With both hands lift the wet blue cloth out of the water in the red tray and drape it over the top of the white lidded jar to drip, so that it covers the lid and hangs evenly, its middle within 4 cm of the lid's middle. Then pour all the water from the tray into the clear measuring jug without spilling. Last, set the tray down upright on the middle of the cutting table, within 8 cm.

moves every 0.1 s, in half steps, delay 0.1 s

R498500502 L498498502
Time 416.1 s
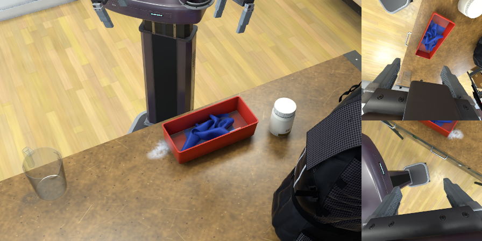C549 R444740567530595499463511408094e422645623 L535735549476594476563496422094e510644608

R502504498500498500500 L500504500498504498500
R509510493498494500494 L500512496496508498494
R520522482494490499500 L501524490494516495500
R531534469492484499488 L504538482493526491494
R542548458490478499500 L504550476489536489500
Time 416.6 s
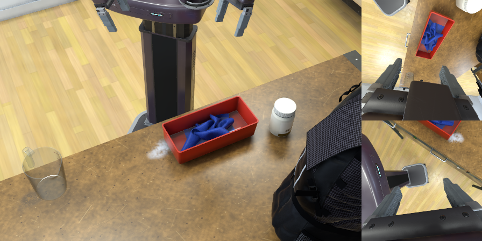C549 R448745563531595499470508405082e424647617 L535740546477594475552491415082e513644604

R551560448488472501493 L505562470485542487493
R558568441486468501500 L507572469484548482500
R564574436484466499492 L507580465482556480492
R569580430482464498500 L507584463480560478500
R573584428480462500492 L508588461478562476492
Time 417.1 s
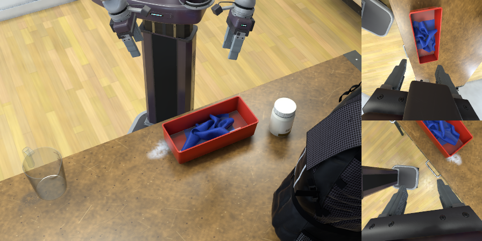C549 R465765546531595497500496400067e434659594 L537761537478593472504472404067e525650587

R575586427480460500500 L508592461478564476500
R575588427480458500493 L507592463480564474493
R575586429480460500500 L507590463480562474500
R571580432480462500494 L507584465480558474494
R566574436480464500500 L507580467482554476500
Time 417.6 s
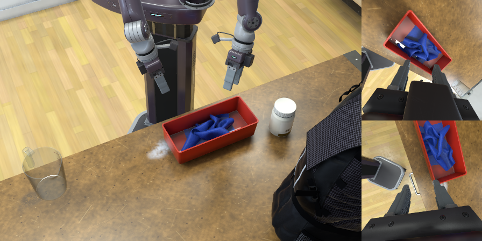C549 R485789526531595493538481409046e448683574 L539787526481592467444462426046e534670570

R562568441482468500496 L507572469484550476496
R555560449484472499500 L505562472486544479500
R546550458486476499500 L504552476488538483500
R533536469490482499500 L501538484491528487500
R522524480492488499500 L501524490493518491500
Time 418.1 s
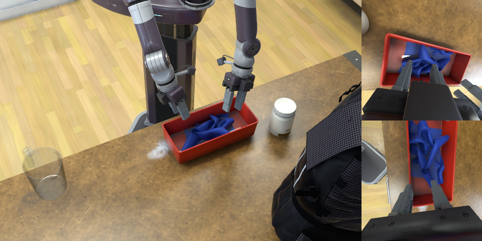C549 R499805512532594490559472424042e456707568 L540804519483592464415468458042e535687565

R511512491494494499500 L501510494494510495500
R502502498496498500497 L500500500498504498497
R500498502498500500497 L500496502500500498497
R498496502 L498498502
hold
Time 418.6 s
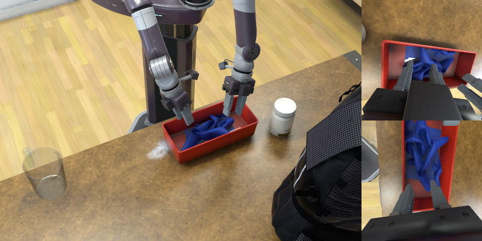C549 R500806511532594489561471426039e457710567 L540806518484592463413469462039e535689565

hold
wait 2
L500496504
R498496504
L498496504
L498496504
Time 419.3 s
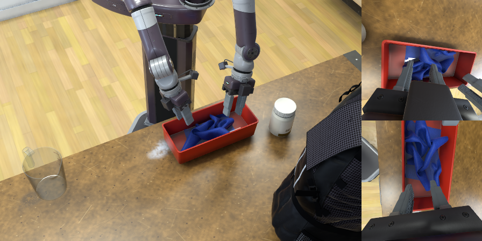C549 R500806511532594489561470426039e457709567 L540806518484592463413469462039e535689565

hold
hold
R504524500 L494524495
R511550495 L489550485
R517568490 L486568477
R521572488 L484572474
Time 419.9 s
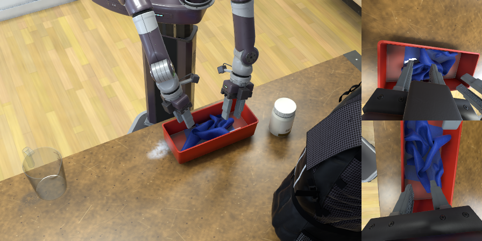C549 R502813510532594489561471426039e458721567 L539813515484592463413469462039e535698561

R519560494 L488558481
R512536499498500498461 L491534489498500500461
R506518503 L494516495
L496504502
R500490504 L497492506
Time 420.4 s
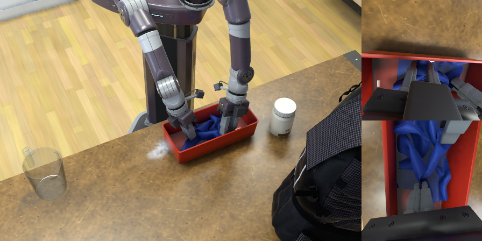C549 R505825508532594489561471426002e459735568 L537825511484591463413469462002e534707559

R500470502 L497470508
R498418502498500500500 L492418517
R496360504494500497500 L489364531
R495314508492500495500 L484320543
R495296510488502495500 L482300547
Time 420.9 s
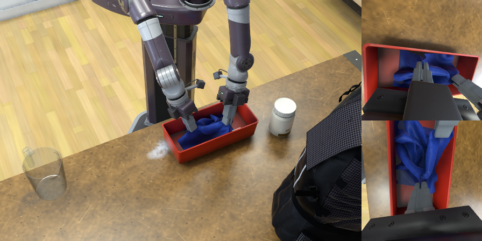C549 R505804507534593486560467427002e458706569 L536803515484591462413469462002e529682569

R495304506487502493500 L484310541502500502500
R498332504485502493500 L487340529
R500380500485502493500 L493386513
R500418500487502493500 L498422504
R498452500490500495500e493474515 L500454500e495472514
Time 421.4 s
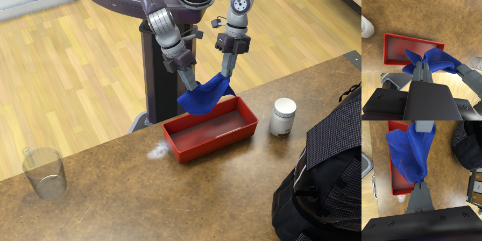C549 R505762508539588473556454431002e453680579 L533762522484591462413469462002e522655584

R498476502494500497500e495486510 L498476500
Re500494504 L498490502
hold
R498496504
hold
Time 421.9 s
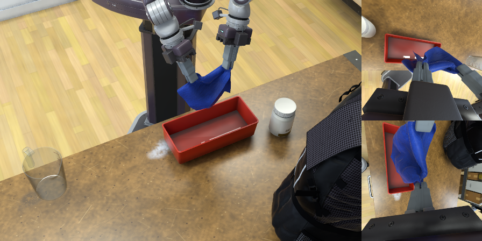C549 R505756508541586469555449434002e452676582 L533756522484591463413469462002e521651586

hold
hold
hold
hold
hold
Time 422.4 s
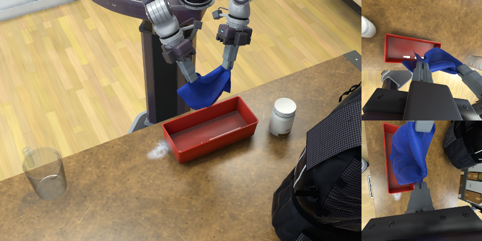C549 R505756508541586469555449434002e452676582 L533756522484591463413469462002e521651586

hold
hold
hold
hold
hold
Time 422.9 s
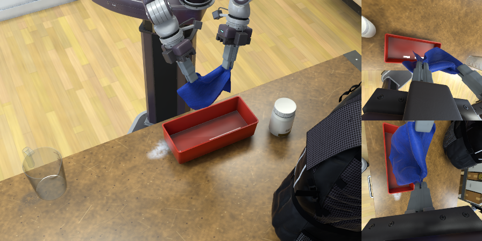C549 R505756508541586469555449434002e452676582 L533756522484591463413469462002e521651586

hold
hold
hold
hold
hold
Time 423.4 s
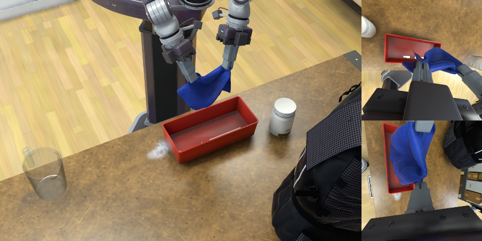C549 R505756508541586469555449434002e452676582 L533756522484591463413469462002e521651586

hold
hold
hold
hold
hold
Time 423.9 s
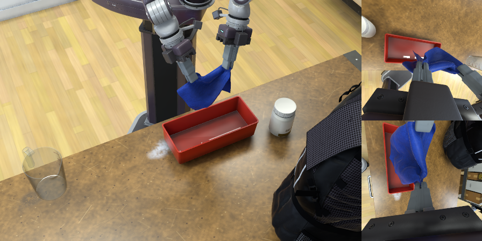C549 R505756508541586469555449434002e452676582 L533756522484591463413469462002e521651586

hold
hold
hold
hold
hold
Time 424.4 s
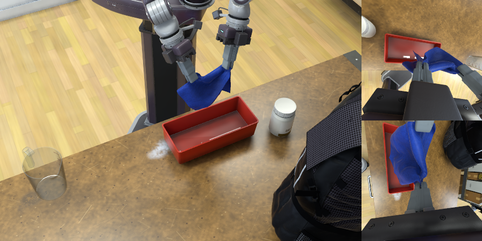C549 R505756508541586469555449434002e452676582 L533756522484591463413469462002e521651586

R500498502 L500498502
R510498503500502496500 L512498499498504498500
R524498504501506492500 L527498494499506494500
R542502504501510486500 L549500486499510490500
R562504502502514480500 L570502478497516488500
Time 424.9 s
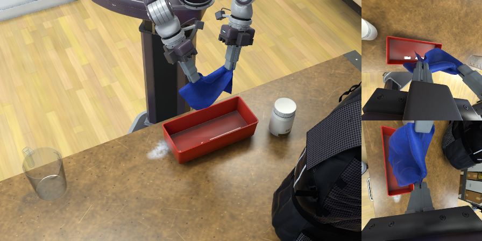C549 R509756508544584468551448432002e454677581 L538756520485592463411471465002e524652584

R579508495504518476500 L587508468495522484500
R589512494505522472500 L598512459496524480500
R593514493503522468500 L601514455496524478500
R593516493503522468500 L599514455494524477500
R593518495503522470500 L598516459494524477500
